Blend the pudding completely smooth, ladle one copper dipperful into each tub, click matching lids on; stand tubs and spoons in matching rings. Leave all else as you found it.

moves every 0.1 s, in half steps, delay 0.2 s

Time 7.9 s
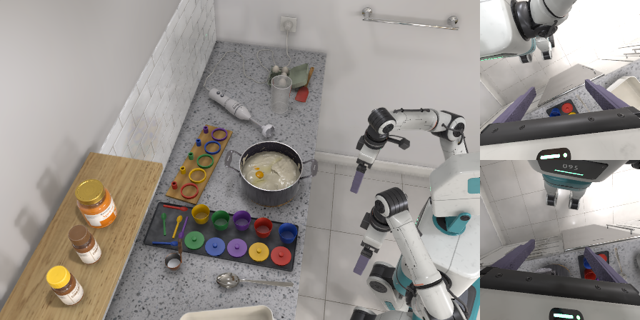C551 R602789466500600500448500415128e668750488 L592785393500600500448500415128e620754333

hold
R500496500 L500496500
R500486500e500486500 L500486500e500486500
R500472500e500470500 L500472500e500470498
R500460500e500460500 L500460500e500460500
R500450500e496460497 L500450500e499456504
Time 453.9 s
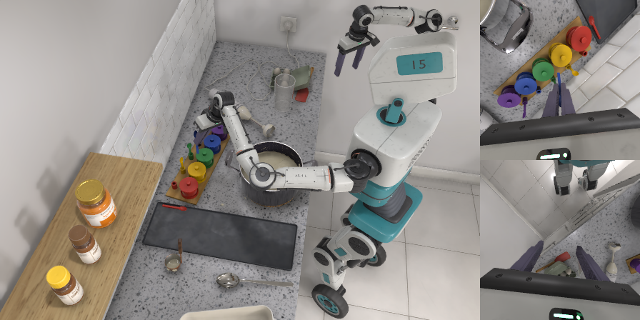C551 R610786603496600506414500450085e684737615 L457816533457590509434475429006e518785466

L493520570522470500500
L487530567522468500500
L484536562522470500500
L483534556520472501500
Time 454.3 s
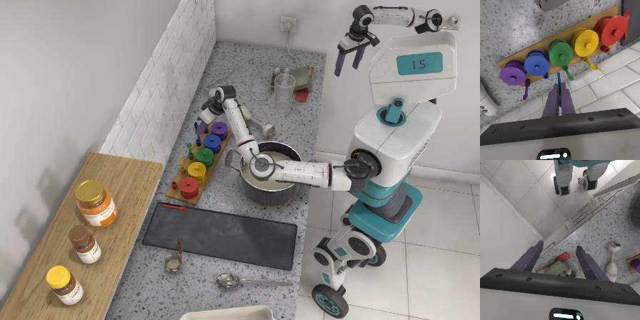C551 R610786603496600506414500450085e684737615 L456820548455588513453489413006e519787477

L485526542516480501500
L492516527510488500500
L496506512504494501500
hold
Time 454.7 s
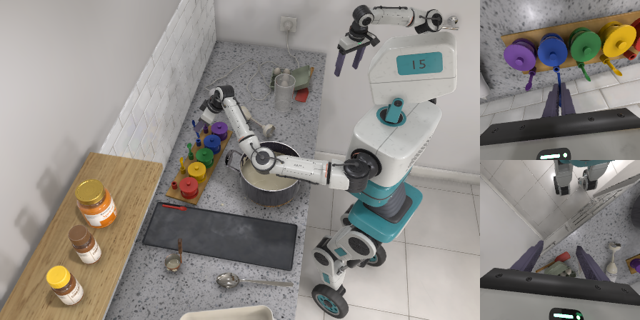C551 R610786603496600506414500450085e684737615 L453826558453587516467500405006e521789485

hold
L500510498500496500500
L500520498500492500500
L500524500500492500500
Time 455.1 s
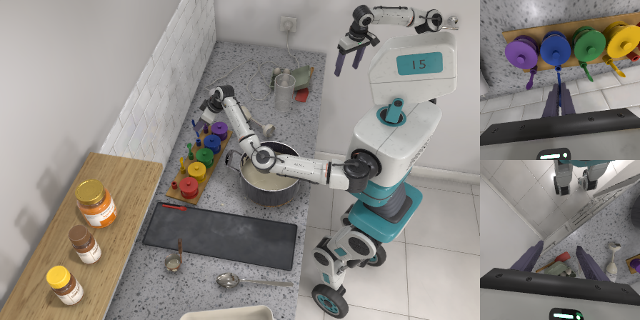C551 R610786603496600506414500450085e684737615 L453827558452587515469500405006e521790485

L500522500500492500500
L498520500e500500500
L496514499e500502498
L496508499501500504500e497504491
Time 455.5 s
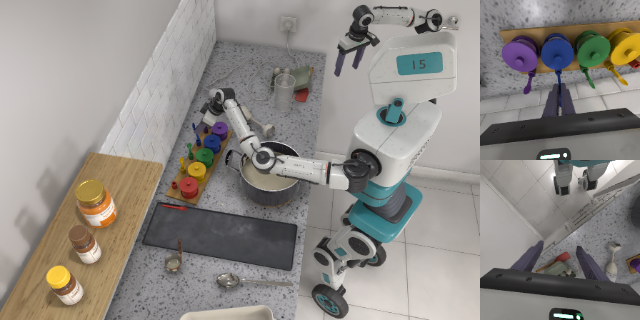C551 R610786603496600506414500450085e684737615 L453832558452587513475500403006e521791486

L498508500503500509500e496514485
L502508498504500515500e495520469
L509508497505500521500
L511512496506500523500
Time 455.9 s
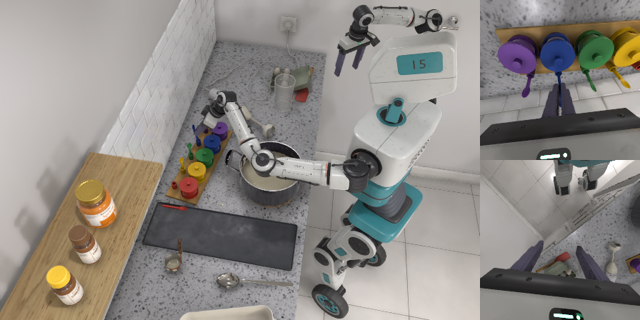C551 R610786603496600506414500450085e684737615 L453833558446583514475500403006e520794482

L511514498505500519500
L506510499504500511500
hold
hold
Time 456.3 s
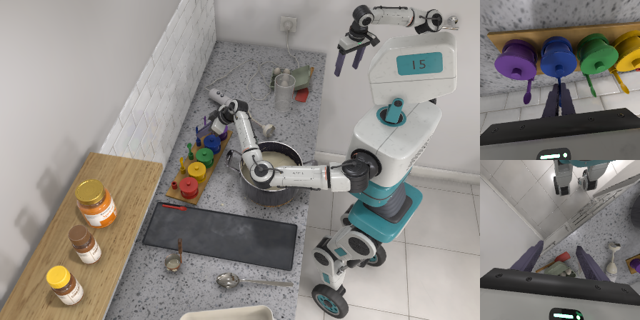C551 R610786603496600506414500450085e684737615 L455836558435574517475500403006e520799475

hold
hold
L500512500
L500522500500500502519
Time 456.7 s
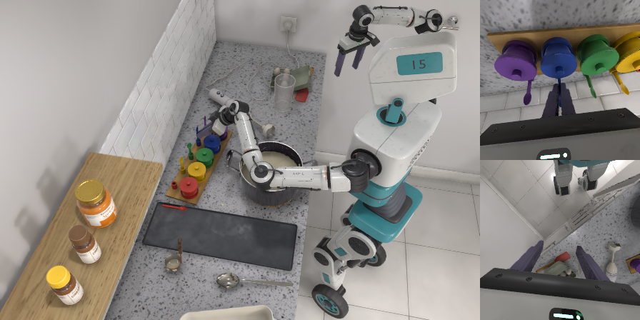C551 R610786603496600506414500450085e684737615 L455836558435574517475501403006e520799475

L500518500
hold
L502500500
hold
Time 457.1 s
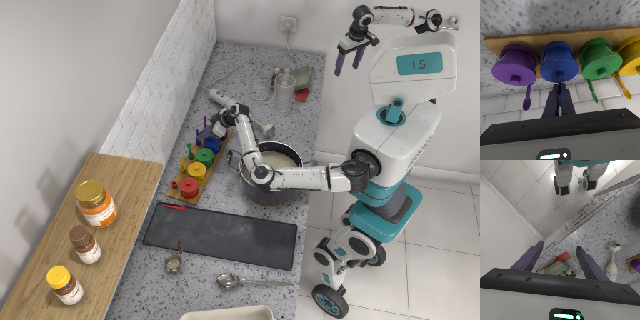C551 R610786603496600506414500450085e684737615 L454839558434573517475500403006e520801475

hold
hold
L507490497
L513476496
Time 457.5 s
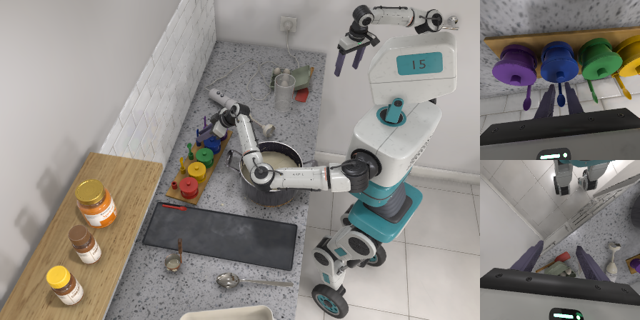C551 R610786603496600506414500450085e684737615 L455839558434573517475500403025e520801475

L522456491498502500500
L527448486496506499500
L518462489
hold
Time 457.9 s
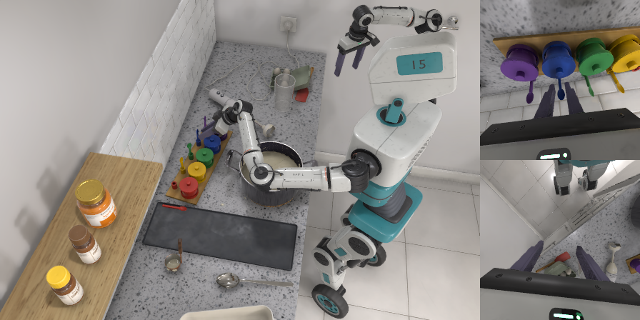C551 R610786603496600506414500450085e684737615 L459830556435574518473499404025e519798472

hold
hold
hold
hold
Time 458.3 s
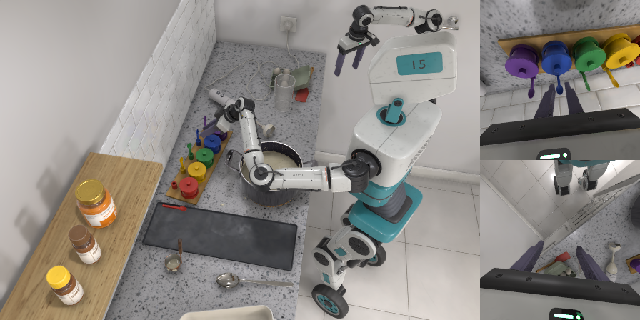C551 R610786603496600506414500450085e684737615 L460829555435574518472499404025e519797472

L504490487492510501500
L506480473483520503500
L502482464479526505500
L496492461477528504500
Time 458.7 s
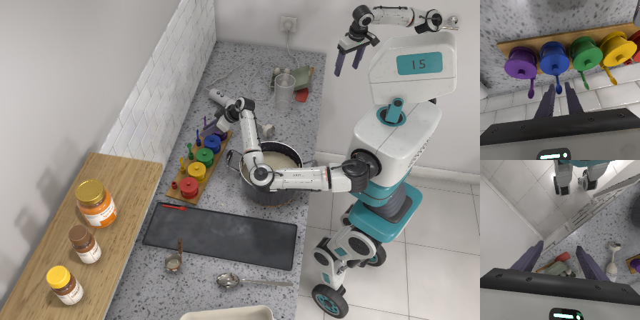C551 R610786603496600506414500450085e684737615 L461827552435574518465493407025e519796469

L492496462477530504500
L492494462477530504500
L494494463477530504500
L492494462477530504500e503484458
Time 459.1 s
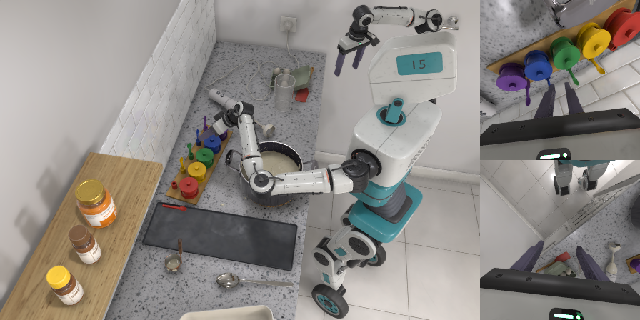C551 R610786603496600506414500450085e684737615 L459825544437575520446476419025e518794460

L488496464477530506500e502480464
L486496463477530506500e503486466
L485494465477530504500
L485494465477530504500
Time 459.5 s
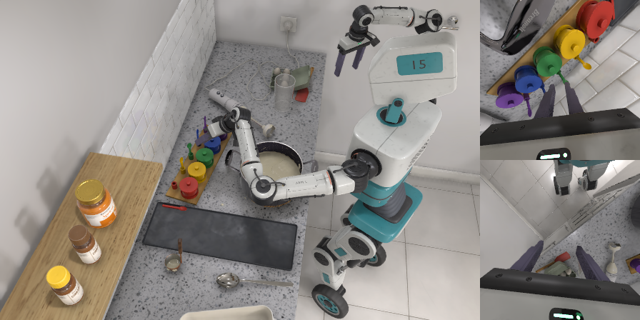C551 R610786603496600506414500450085e684737615 L457824536438576521431460439025e519791452

L484494463477530506500
L483494465477530506500
L483494465477530504500
L483496465477530504500
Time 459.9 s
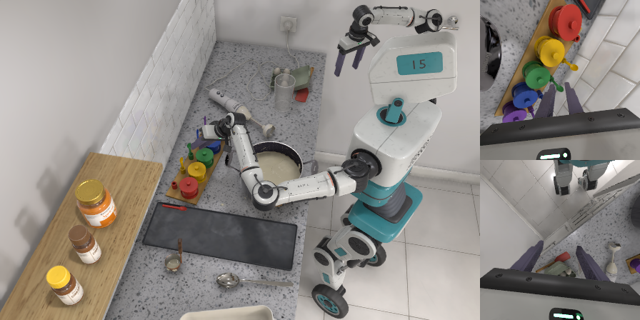C551 R610786603496600506414500450085e684737615 L453823528440577522422449464025e520789445

L481498467477530506500
L481500467477530506500
L479500468477530504500
L477500466477530504500
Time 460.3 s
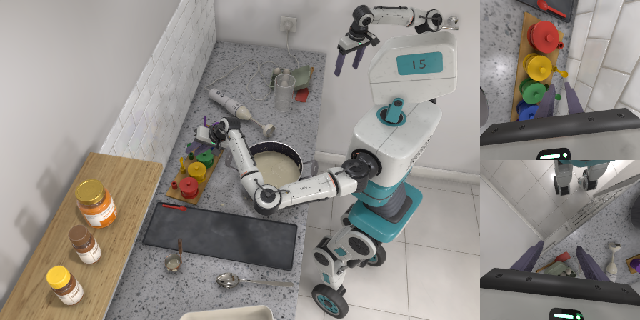C551 R610786603496600506414500450085e684737615 L450822521442578522419442493025e521787441

L479500468477530506500
L479500468477530506500
L479502468477530506500
L477502466477530506475
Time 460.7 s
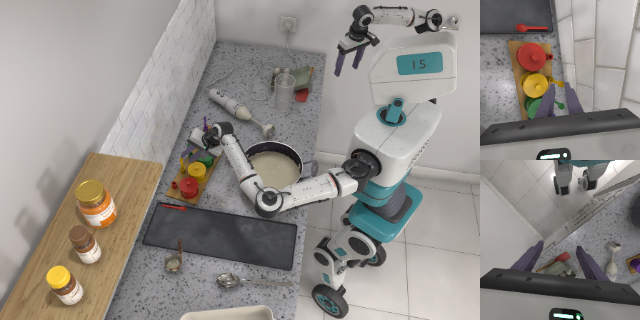C551 R610786603496600506414500450085e684737615 L445822514444580521423440521025e522787438

L477504468475530506500
L479508470475530504500
L478512472477530504500
L478514472477530506500
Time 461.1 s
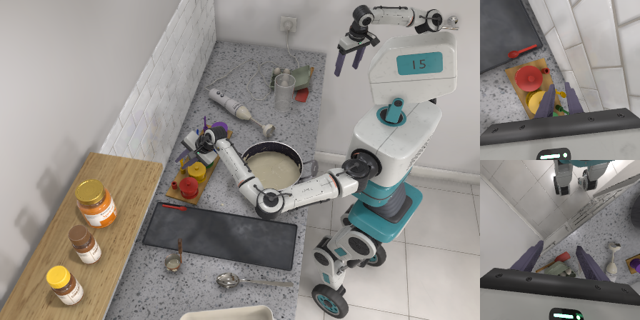C551 R610786603496600506414500450085e684737615 L440823507445581519433444549013e523786437

L478516472477530506500
L478518472477530506500
L479518470477530506500
L478518472477530506500
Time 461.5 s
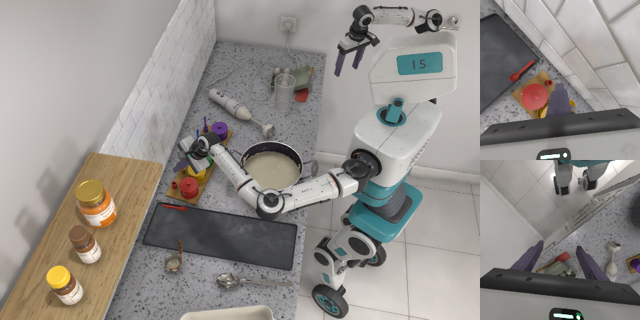C551 R610786603496600506414500450085e684737615 L435827501446582518450452572000e523786436

L478518474477530504500
L480520474477530504500
L482524477477530506500e498496500
L483526477477530506500
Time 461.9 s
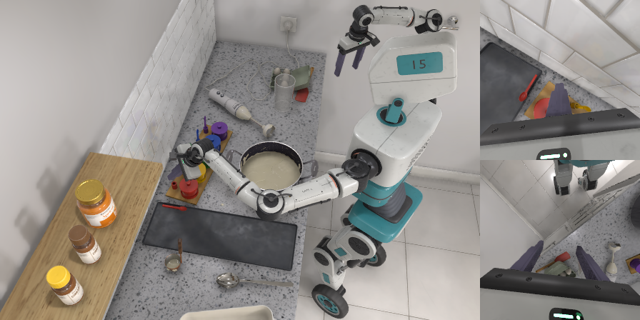C551 R610786603496600506414500450085e684737615 L430831495447583516470464588000e523787436

L485526479477530506500
L485530479477530504500
L485532481477530504500
L487530482477530506500
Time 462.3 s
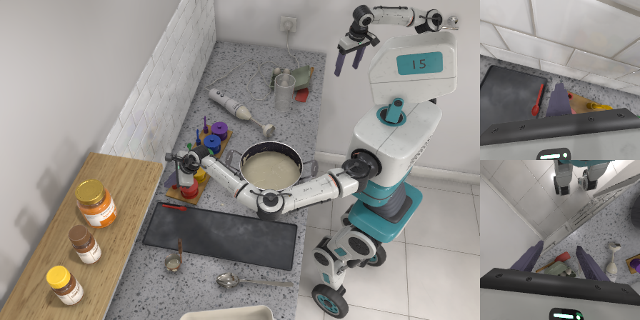C551 R610786603496600506414500450085e684737615 L427837490446583513493480598000e523787436

L487526482479528507500
L487524482481524505500
L490518488488518502500
L495510493491512503500
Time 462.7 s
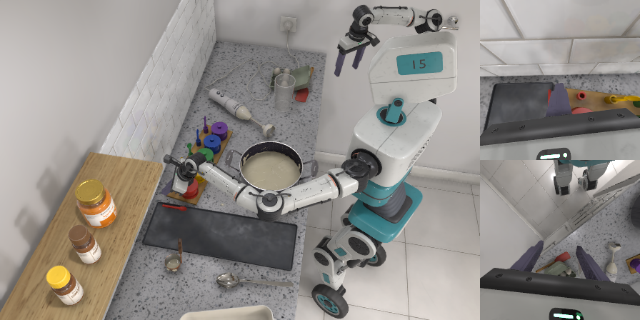C551 R610786603496600506414500450085e684737615 L424843486445583511514496599000e523789437

L498504498
L500502498
hold
hold
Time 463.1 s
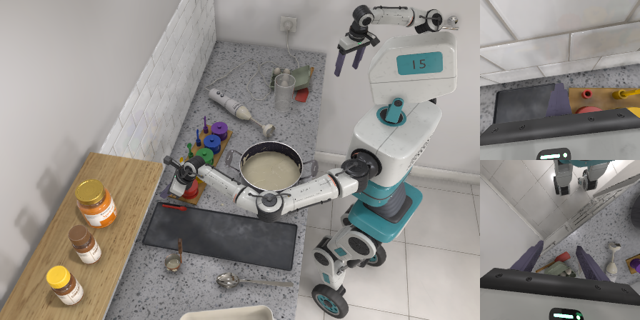C551 R610786603496600506414500450085e684737615 L423844485445583511520500598000e523789436

L488506486
L478514474
L476524472
L479528478
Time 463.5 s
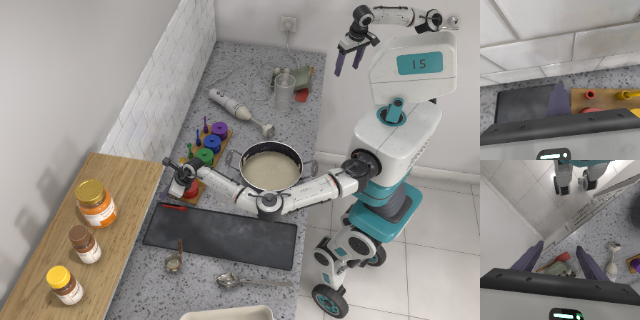C551 R610786603496600506414500450085e684737615 L421846482445583511519500598000e523790437

L488522488
L497516495
L505508497500500500500
L513502494
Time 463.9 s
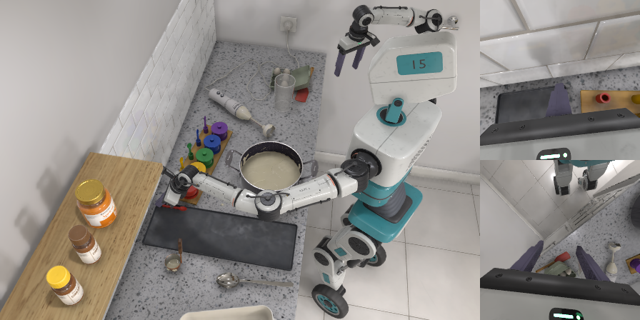C551 R610786603496600506414500450085e684737615 L418851479445583511519500598000e522792439

L519500485
L520500477
L521500471
L521500469
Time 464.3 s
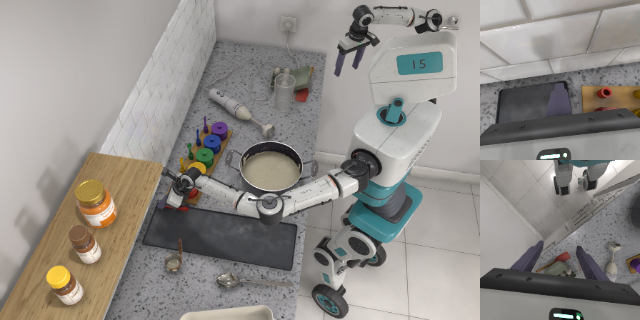C551 R610786603496600506414500450085e684737615 L421851476445583511519500598000e524791433

L519500469
L519500469
L517500468
L517498470
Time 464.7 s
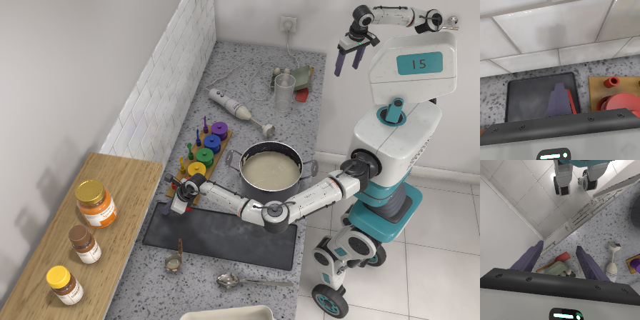C551 R610786603496600506414500450085e684737615 L426851469445583511519500598000e528790425

L513486484500498500500
L509476495500492500527
L515478505500482502500
L523488510499474506500
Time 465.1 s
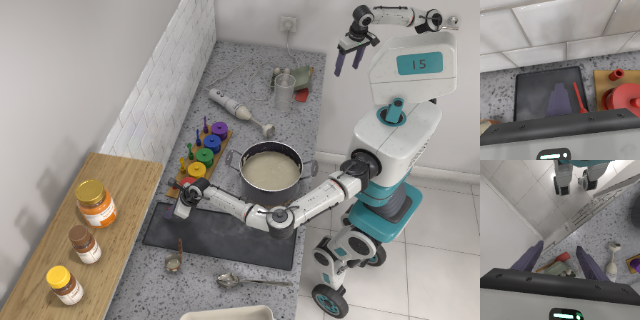C551 R610786603496600506414500450085e684737615 L428848465445583510517500599000e531789421

L527494510499468508500
L529496511499466506500
L529496511499468506500
L529498509499468506500
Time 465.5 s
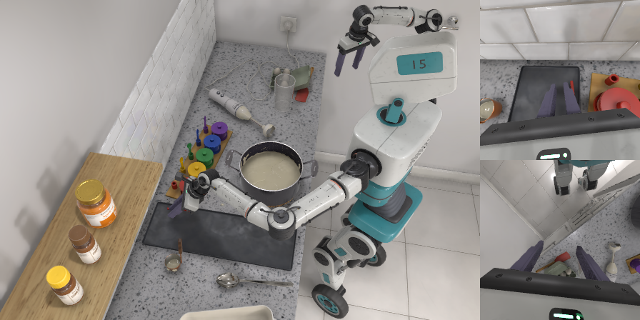C551 R610786603496600506414500450085e684737615 L434846467440580496494501600027e531789421

L529498509499466506500
L529496509499468506500e487498520
L525496508499474506500
L519496507499480504500
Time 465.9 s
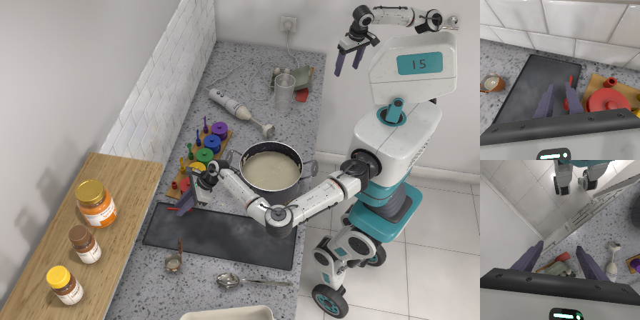C551 R610786603496600506414500450085e684737615 L441846469439577481471501596027e529789424

L512500504500488502500
hold
hold
hold
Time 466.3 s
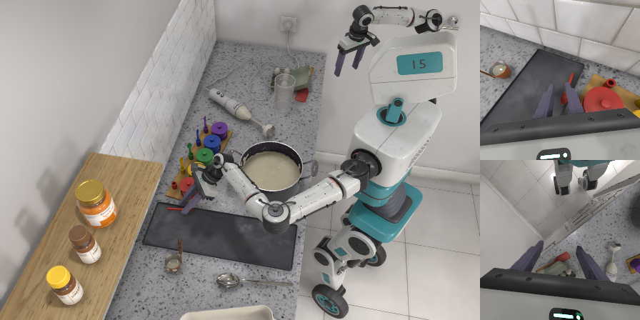C551 R610786603496600506414500450085e684737615 L443845470439575474461500592027e528789426

hold
L489502502500508500500
L479502505500516500500
L471502505500524500500
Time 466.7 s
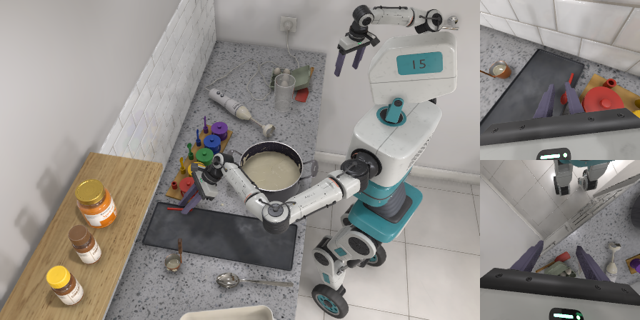C551 R610786603496600506414500450085e684737615 L442845470439575476464500593027e528789426

L466504507500532500500
L465506506500534500500
L464504508502534500500
L464504508502534500500
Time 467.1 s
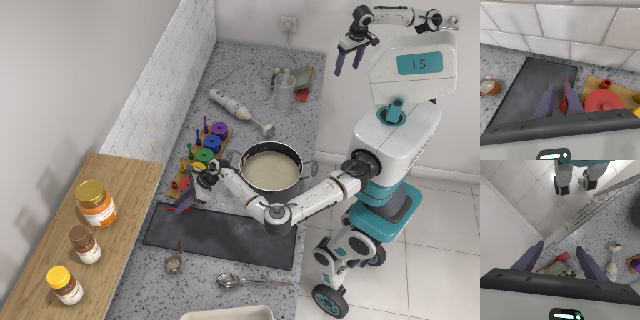C551 R610786603496600506414500450085e684737615 L435846472435576489484501599027e529789423

L464504508500532500500
L470502507500526500500
L479502507500520500500
L488508502500512500500
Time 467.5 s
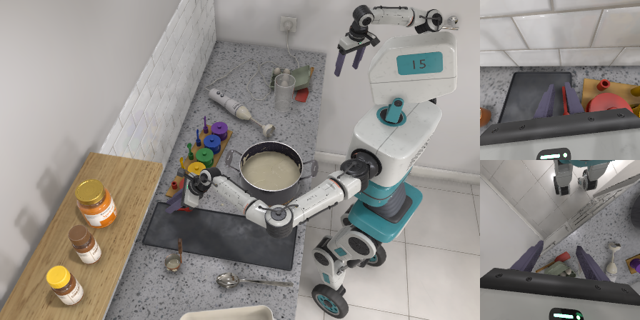C551 R610786603496600506414500450085e684737615 L428847474435576505507500600027e530789423

L496516501
L500520500
L502518498500498500500
L502510488500486500500
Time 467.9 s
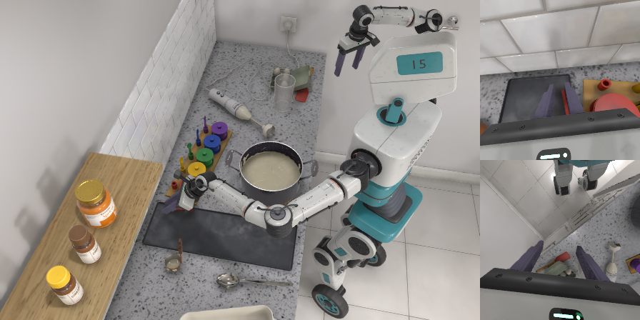C551 R610786603496600506414500450085e684737615 L426850474435576508513500599027e530790423

L504504478500472502500
L505500472500466500500
L507500471500464500500
L508500473500462500500
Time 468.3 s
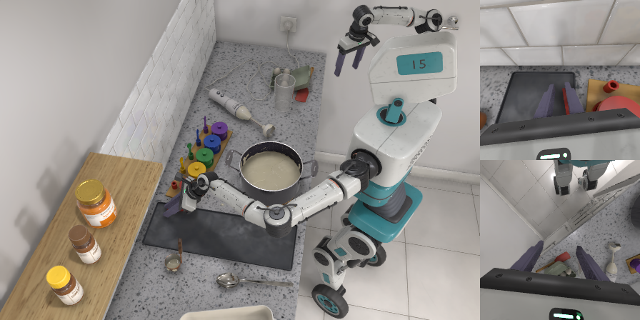C551 R610786603496600506414500450085e684737615 L427851470435576497496500600027e529791424

L510500473500462500500
L510498475500464500500
L509500479500468500500
L506500489498480500500
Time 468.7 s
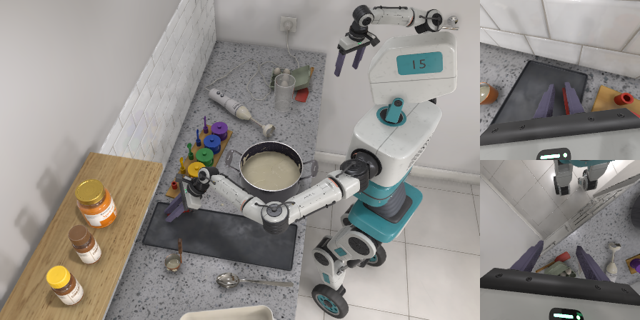C551 R610786603496600506414500450085e684737615 L429851464438576480468500595027e527792428

hold
hold
L500500500500500500500
L502500502
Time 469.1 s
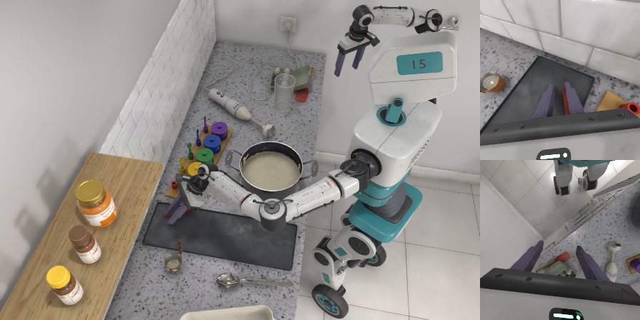C551 R610786603496600506414500450085e684737615 L430851462440576473460500592027e526792430

L507498509
L516496517500500500493
L529496523
L536496526500498500500e501490496
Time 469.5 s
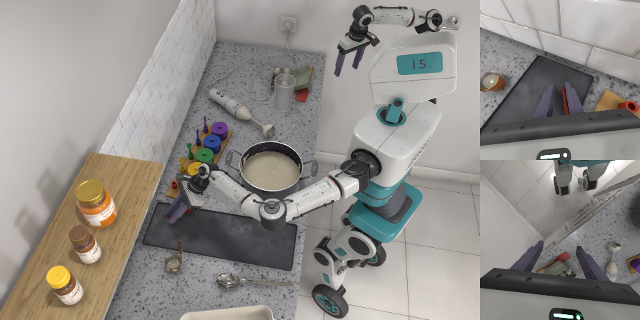C551 R610786603496600506414500450085e684737615 L432851464440576473460500591027e526792430

L539500525
L534504518
L523506508
L512506504
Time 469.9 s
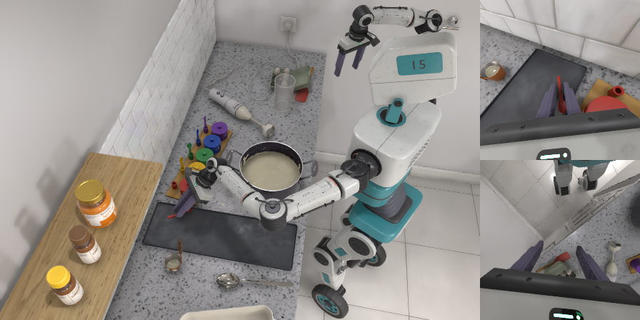C551 R610786603496600506414500450085e684737615 L439850469440575473459500591020e526791429

hold
hold
L500500500500500500480
hold
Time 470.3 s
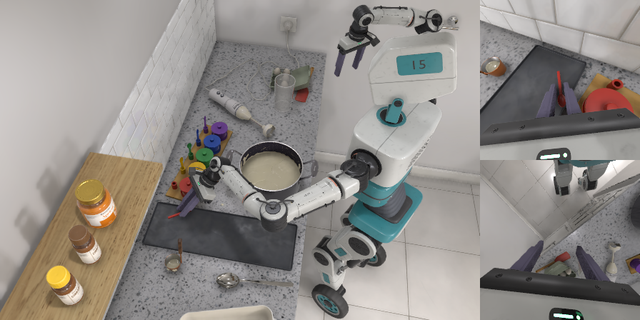C551 R610786603496600506414500450085e684737615 L441851470440575473459500591020e526791429

hold
hold
hold
hold
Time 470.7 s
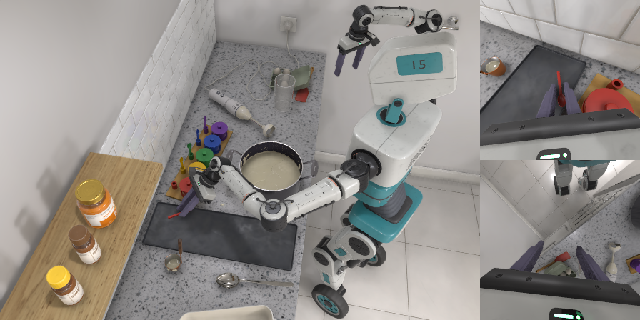C551 R610786603496600506414500450085e684737615 L441851470440575473459500591007e526791429

hold
hold
hold
hold
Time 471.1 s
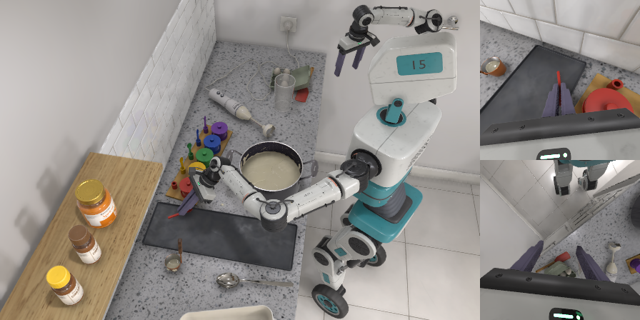C551 R610786603496600506414500450085e684737615 L441851470440575473459500591006e526791429

hold
L500490500502498500500
L500478500504496501500
L500470502508490499500
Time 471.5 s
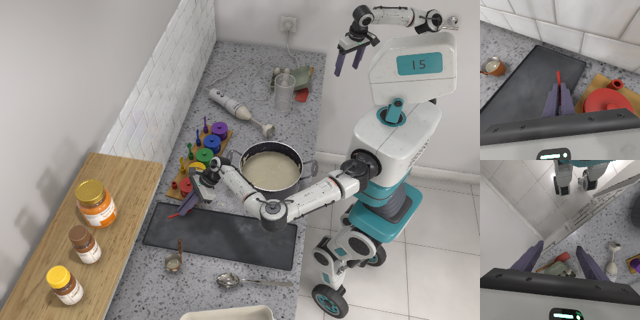C551 R610786603496600506414500450085e684737615 L441850470440575473458500591006e526791429

L499466504512484500500
L499470508518476501500
L499478506520472501500
L499480506520470501500
